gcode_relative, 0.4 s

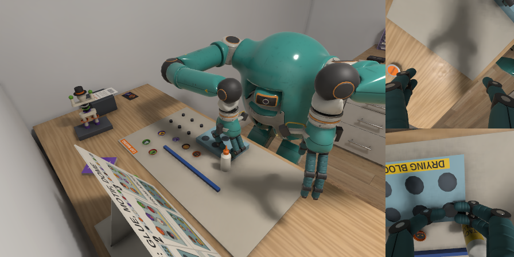R 429 64 27, -1 0 -100, 4 100 0, 14, tips 0 -16 129, 12 15 130, -12 15 130. L 427 318 131, -1 0 -100, -82 -57 1, 126, tips 0 72 145, 12 -71 146, -12 -71 147. Base. Camera 880 442 557, -51 -63 -59, -75 66 -5

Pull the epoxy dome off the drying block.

T1 G91 G1 X0.0 Y0.0 Z0.0 A0.0 B0.0 C0.0 S23.6
T1 M100 (thumb) 0.0 -6.1 1.6
T1 M100 (index) 0.0 5.2 1.1
T1 M100 (middle) 0.0 5.6 1.4
